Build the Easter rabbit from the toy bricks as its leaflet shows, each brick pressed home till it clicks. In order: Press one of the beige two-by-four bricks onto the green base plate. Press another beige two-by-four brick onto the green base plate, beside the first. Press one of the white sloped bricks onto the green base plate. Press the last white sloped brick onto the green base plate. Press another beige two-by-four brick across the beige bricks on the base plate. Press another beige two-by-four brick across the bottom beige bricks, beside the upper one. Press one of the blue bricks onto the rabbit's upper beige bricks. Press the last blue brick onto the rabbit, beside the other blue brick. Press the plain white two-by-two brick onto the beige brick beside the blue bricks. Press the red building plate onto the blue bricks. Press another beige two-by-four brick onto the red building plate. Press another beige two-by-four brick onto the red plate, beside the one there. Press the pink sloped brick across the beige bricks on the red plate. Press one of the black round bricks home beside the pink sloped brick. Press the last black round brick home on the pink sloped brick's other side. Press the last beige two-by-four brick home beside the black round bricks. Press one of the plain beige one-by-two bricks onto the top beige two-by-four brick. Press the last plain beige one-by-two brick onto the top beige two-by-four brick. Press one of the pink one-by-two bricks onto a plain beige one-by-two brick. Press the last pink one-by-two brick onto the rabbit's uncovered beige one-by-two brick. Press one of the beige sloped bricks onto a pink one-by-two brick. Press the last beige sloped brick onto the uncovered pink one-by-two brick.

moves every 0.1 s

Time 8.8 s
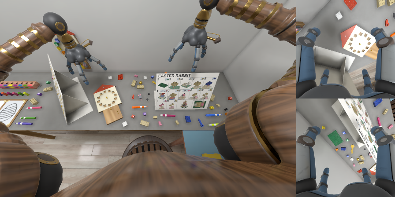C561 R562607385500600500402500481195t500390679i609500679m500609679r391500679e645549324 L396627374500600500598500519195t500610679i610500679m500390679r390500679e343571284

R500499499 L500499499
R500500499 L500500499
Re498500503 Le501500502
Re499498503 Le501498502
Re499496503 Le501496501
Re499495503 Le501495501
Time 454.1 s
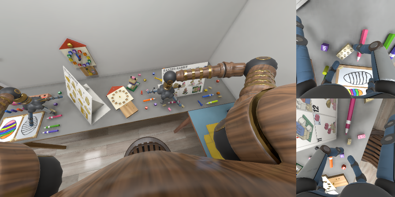C561 R534689352500600500458500409024t500479679i644500660m500522679r354500658e632585337 L283705328500600500591500459071t500545679i646500658m500455678r354500658e335596246

L501511499e504507508
L501508499e504507506
L501503499e502503506
L501500499
hold
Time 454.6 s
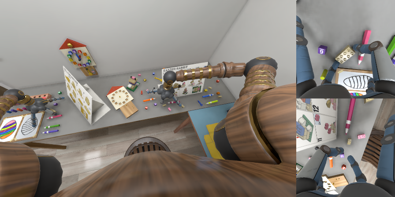C561 R534689352500600500458500409024t500479679i644500660m500522679r354500658e632585337 L283710328500600500591500459071t500545679i646500658m500455678r354500658e336598248

Lt500498500m500502500
Lt500492500m500507500
Lt500498499m500503499
Lt500489496i497500503m500516494r504500503
Lt500496499i499500500m500506499r501500500
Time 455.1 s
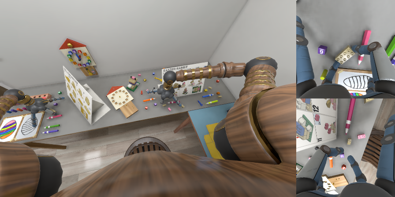C561 R534689352500600500458500409024t500479679i644500660m500522679r354500658e632585337 L283710328500600500591500459059t500540678i645500659m500461677r357500660e336598248

Lt500485495i497500502m500519493r505500504
Lt500476489i493500505m500533484r507500505
Lt500473486i492500506m500539478r508500506
Lt500473486i492500506r508500506
L501500499t500474487i492500506r508500505
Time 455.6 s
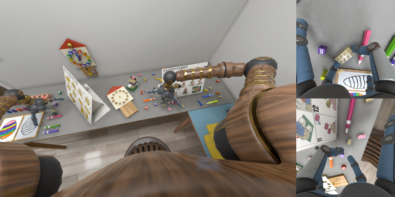C561 R534689352500600500458500409024t500479679i644500660m500522679r354500658e632585337 L283710328500600500591500459057t500538677i636500665m500461678r365500665e336598248

L501501499i492500505r508500505
Li492500505r508500505
Li492500505r507500504
Li492500505r507500504
Li492500504r507500504
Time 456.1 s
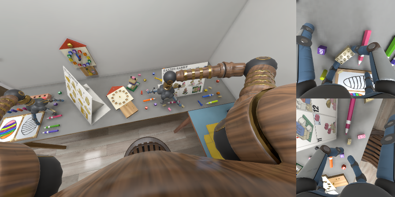C561 R534689352500600500458500409024t500479679i644500660m500522679r354500658e632585337 L282710328500600500591500459057t500538677i623500673m500461677r377500673e336599248

Li491500504r506500503
Lr506500503
hold
hold
L501498500
L501495500
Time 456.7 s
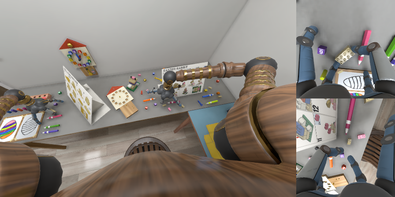C561 R534689352500600500458500409024t500479679i644500660m500522679r354500658e632585337 L282710328500600500591500459057t500538677i616500676m500461677r383500676e336599248

L501489499
L501482499
L501474499
L502467499
L501459499e493478494
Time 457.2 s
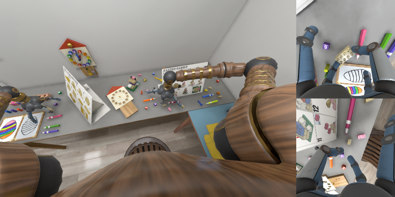C561 R534689352500600500458500409024t500479679i644500660m500522679r354500658e632585337 L283701328500600500591500459057t500538677i616500677m500461677r384500677e334593243

L501453499e493473492
L506449501e494472491
L512449503e495473492
L519451506e496474494
L527455508e497477496
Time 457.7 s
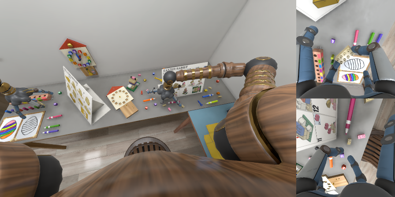C561 R534689352500600500458500409024t500479679i644500660m500522679r354500658e632585337 L287673330499600500591501459057t500538677i616500677m500461677r384500677e330577237

L533459510e498479498
L537463512e499481501
L541467514e499482506
L543470515e500484507
L545472515e500485510
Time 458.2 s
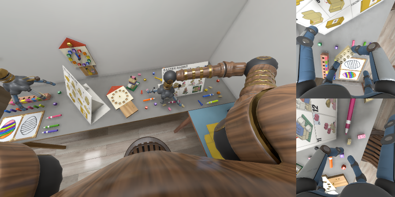C561 R534688352500600500458500409024t500479679i644500660m500522679r354500658e632584337 L308652337499600500591501459057t500538677i616500677m500461677r384500677e329565235

R501499500 L545473516e501485514
L547477516e501491515
L546476517e503489517
L546479517e503488521
L547479518e504490524
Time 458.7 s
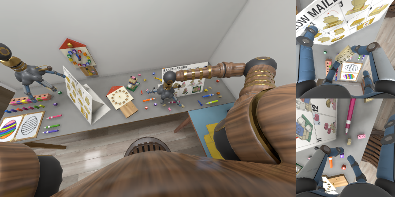C561 R534689352500600499458500409024t500479679i644500660m500522679r354500658e632585337 L332640347499600500591500459057t500538677i616500677m500461677r384500677e330558243

L547479520e505490528
L547486520e506495530
L547488522e507496531
L548491523500501499500e509497535
L548495523e510499535
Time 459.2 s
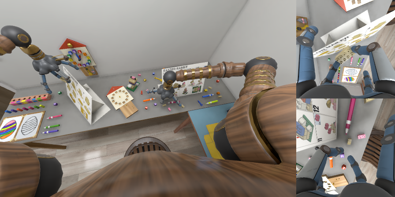C561 R534689352500600500458500409024t500479679i644500660m500522679r354500658e631585337 L358633359500600500591500458057t500538677i616500677m500461677r384500677e333553258

L549499522501502500500e512502537
L549502521e513506537
L549504521e515506538
L548506520500501499500e517504538
L548508519e519506538
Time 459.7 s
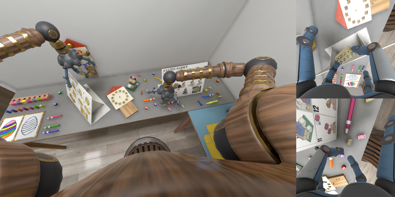C561 R534689352500600500458500409024t500479679i644500660m500522679r354500658e631585337 L384635372500600500590500456057t500538677i616500677m500461677r384500677e340554278

L548509519e520509537
L548510519501501499500e522509537
L548511519
L548512518501501500500
L548512518e529511537
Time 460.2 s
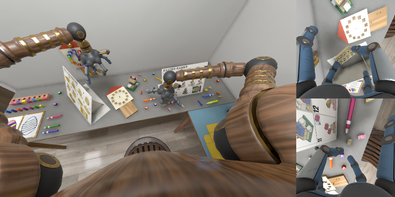C561 R534689352500600500458500409024t500479679i644500660m500522679r354500658e631585336 L411641384500600500589500455057t500538677i616500677m500461677r384500677e352559298

L547513519501501500500e531510535
L547514519e532512534
L547514518501501499500e534512533
L546513518501501499500e535511530
L545517517e536515528
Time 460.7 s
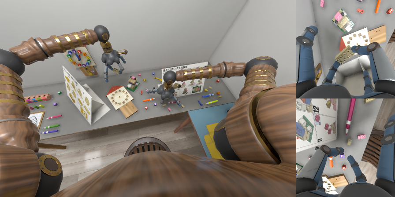C561 R534689352500600500458500409024t500479679i644500660m500522679r354500658e631585336 L437649395501600500589499454057t500538677i616500677m500461677r384500677e369564316

L543520517e537515526
L540524515e537518523
L533527513e533520518
L524530509e527521513
L512532504e517520507
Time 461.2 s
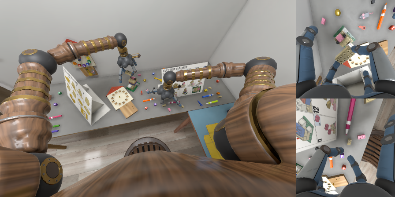C561 R534689352500600500458500409024t500479679i644500660m500522679r354500658e631585336 L456662404501600500589499454057t500538677i616500677m500461677r384500677e387574328

L503531501e509519502
L499527499e506519500
L498523498e505515500
L499518498
L499513499
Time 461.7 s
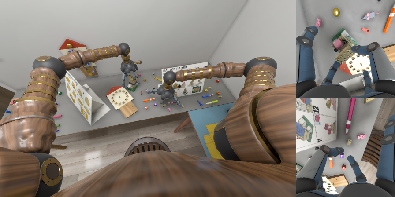C561 R534689352500600500458500409024t500479679i644500660m500522679r354500658e631585336 L458679405501600500589499454057t500538677i616500677m500461677r384500677e390582328

L499506499
hold
hold
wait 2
L499500498
L498500498
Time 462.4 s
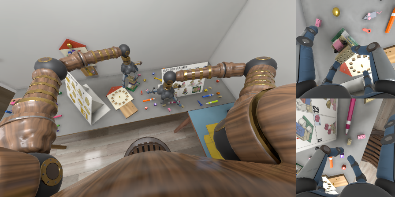C561 R534689352500600500458500409024t500479679i644500660m500522679r354500658e631585336 L458680405501600501589499454057t500538677i616500677m500461677r384500677e390583328

hold
hold
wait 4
L500503499501501500500
L500508498
L500510498502501499500
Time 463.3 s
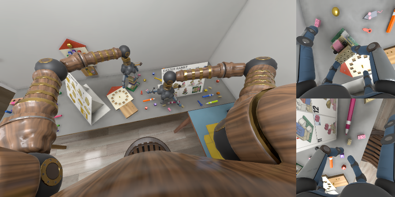C561 R534689352500600500458500409024t500479679i644500660m500522679r354500658e631585336 L458683404501600501588500453057t500538677i616500677m500461677r384500677e390584328

L500509500
L500507501
L501505500
L501503500
L500502499
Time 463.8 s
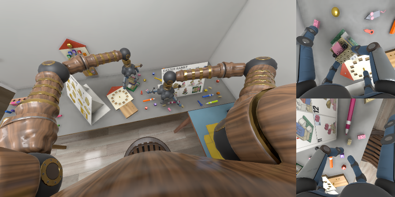C561 R534689352500600500458500409024t500479679i644500660m500522679r354500658e631585336 L459687405502600503588500452057t500538677i616500677m500461677r384500677e391587327

L499502499
L499502499e504500502
L499505499
L499508499
L499510498
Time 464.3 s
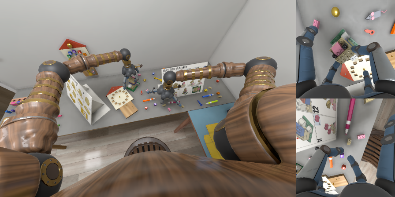C561 R534689352500600500458500409024t500479679i644500660m500522679r354500658e631585337 L459688406502600503588500452056t500538677i616500677m500462677r384500677e391587328

L499513498
L499514499
L498514498
L498514498
hold
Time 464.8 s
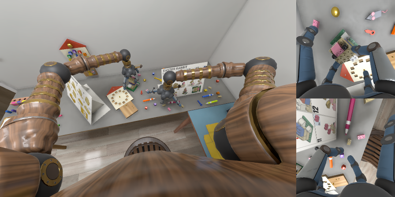C561 R533689353500600500458500409024t500479679i644500660m500522679r354500658e630585337 L458689406502600503588499452056t500538677i616500677m500462676r384500677e391588329

Lm500537481
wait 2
L499506498
L498500498t500480491m500529487
L499500498t500493498m500511497
Lt500500499m500501500
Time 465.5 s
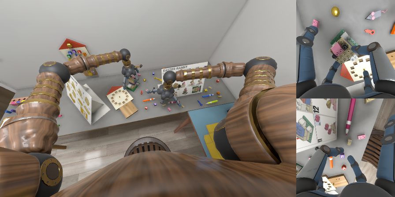C561 R534689352500600499458500409024t500479679i644500660m500522679r354500658e631585336 L459688405502600503588499452057t500538677i616500677m500461677r384500677e391588327

Lt500501500m500499500
Lt500501499m500499499
Lt500502500m500499500
L499500498t500506500i507500497m500495500r493500497
Lt500508501i518500490m500492501r484500491
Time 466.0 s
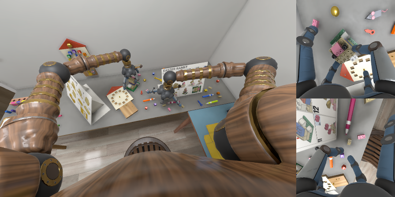C561 R534689352500600500458500409024t500479679i644500660m500522679r354500658e631585336 L459688405502600503588500452065t500542677i617500676m500458677r383500676e391588327

L499499499t500506502i520500489m500492502r483500490
Li519500487m500496501r484500489
Lt500501501i512500491r488500492
Li509500493r491500494
Lr493500495
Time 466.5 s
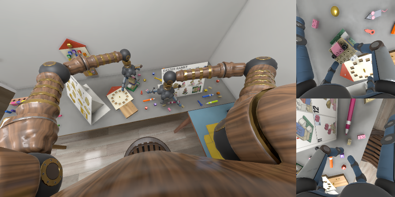C561 R534689352500600500458500409024t500479679i644500660m500522679r354500658e631585336 L458688405502600503588500452077t500549679i643500660m500451678r359500662e391588327

Lt500501500i503500498m500499501r495500496
R500500497500501500500t500497500m500502499 L499498499i501500499
R503500490500504500500t500492500m500507499 L499492499e502496502
R507501483501507500500m500507500 L499484497e499490502
R508501480501511501500 L497478491i503500497e492487499
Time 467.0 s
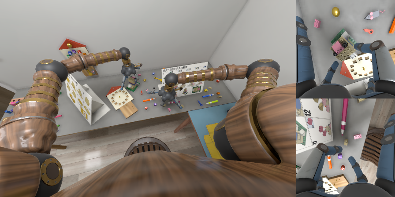C561 R536689347500600500451500413037t500471679i644500660m500528678r354500658e633586333 L458684404502600503588500452080t500549679i643500660m500450679r354500658e390585327

R507502480501515501500 L495477483
R506502482500517500500 L490479471500501500500
R506501483500518500500 L486483460
R506501484501518500500 L483486454499501500500e468490481
R507501484501517500500 L483488450e468489479
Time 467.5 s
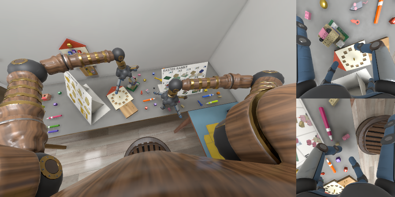C561 R540690338499600502424500434039t500471679i644500660m500529679r354500658e641594324 L452674385502600504587501451080t500549679i643500660m500450679r354500658e375578319

R508502484500517501500 L483491449498501500500e470493478
R509502485500517501500 L483495448e471497476
R511502487500517501500 L483499448498501500500e474499476
R512501489500517501500 L483502449498501501500e474498475
R514502492500517500500 L482506449498501501500e477502475
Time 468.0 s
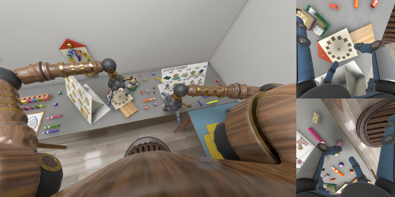C561 R546692332497600503407498463039t500471679i644500660m500529679r354500658e648600311 L443672357501600503586501449080t500549679i643500660m500450679r354500658e358575305

R515502494500517500500 L483510449e478503474
R516502497500517501500 L483514450498501500500e479505473
R517502499501517501500 L484516452e482507474
R516502502500517501500 L486517456499501500500e484508475
R516501504500517501500 L487516460499501501500e487508478
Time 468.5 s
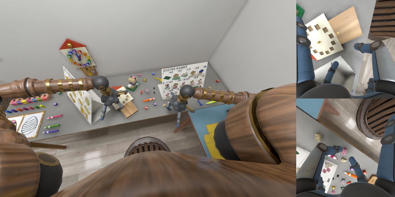C561 R555693332496600504400496493039t500471679i644500660m500529679r354500658e654604296 L436680334501600502585500448080t500549679i643500660m500450679r354500658e346578289

R516501505500517501500 L488516464e489508480
R515501506500517501500 L490514468499501500500e491506482
R514501507500517501500 L491511472
R514501508500517501500 L492509476
R514501508500517501500 L494508481
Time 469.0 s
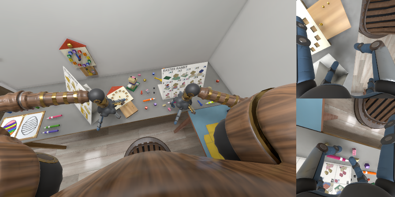C561 R564694337495600505405494529039t500471679i644500660m500529679r354500658e657608284 L430688316500600501585500447080t500549679i643500660m500450679r354500658e341581278

R514501508501517501500 L495506485
R515501509501517501500 L497503492
R514501508500517502500 L499501497
R514502508500517502500
R515502508500518501500
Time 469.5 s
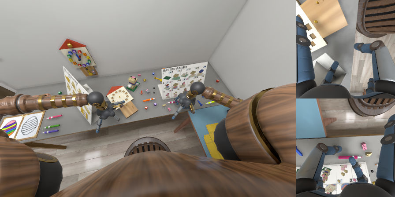C561 R572695342494600507420491560039t500471679i644500660m500529679r354500658e658612274 L429689313500600500585500447080t500549679i643500660m500450679r354500658e339582275

R514502508500517501500
R515503509500516502500
R517505510500513501500e502497496
R516507510500509501500e506487505
R510510506500505500500e504491505
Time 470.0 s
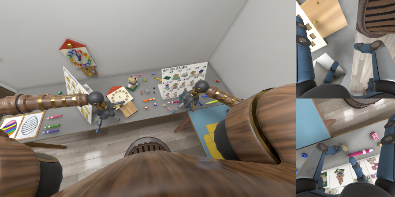C561 R580698348493599507438490578039t500471679i644500660m500529679r354500658e658613270 L429689313500600500585500447080t500549679i643500660m500450679r354500658e339582275

R504512502e500501502
R500507500501500500500e499503500
hold
hold
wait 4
R499499499 L500500499
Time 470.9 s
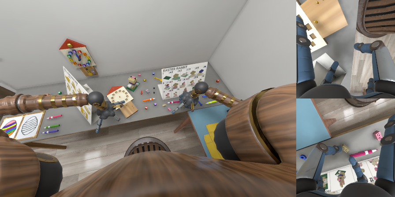C561 R581701348493599508438489578039t500471679i644500660m500529679r354500658e658613270 L429689313500600500585500447080t500549679i643500660m500450679r354500658e339582275

hold
R499499499
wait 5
R499506499497500497500
R499513499494499495500
R499515500494499495500 L500500500
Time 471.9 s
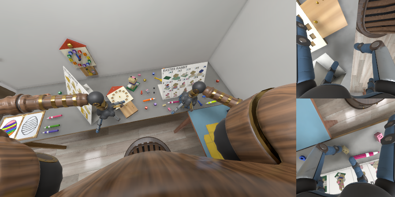C561 R580704348497600504437495578039t500471679i644500660m500529679r354500658e657614275 L429689313500600500585500447080t500549679i643500660m500450679r354500658e339582275

R500514500496500497500
R500512499
R500508498
R499504498
hold
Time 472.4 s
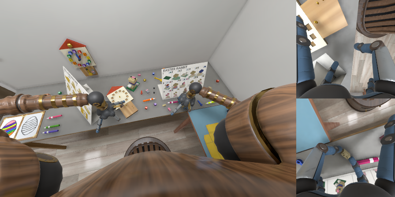C561 R580710348500600500437500578039t500471679i644500660m500529679r354500658e655616278 L430689313500600500585500447080t500549679i643500660m500450679r354500658e339583275

hold
Rt500502500i502500498m500497500
Rt500508500m500492500
Rt500502500m500498499
Rt500506498i501500499m500491496r503500502
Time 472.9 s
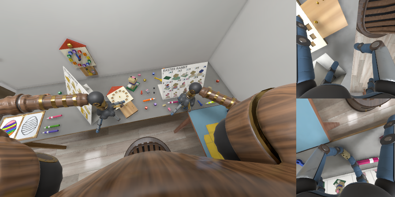C561 R580710348500600500437500578030t500475679i643500661m500525679r354500658e655616278 L430689313500600500585500447080t500549679i643500660m500450679r354500658e339583275

Rt500503499i503500497m500495498r500500501
Rt500508496i500500499m500488495r505500504
Rt500513494i497500503m500482491r506500505
Rt500514493i494500505m500480490r508500506
Ri493500505r508500506
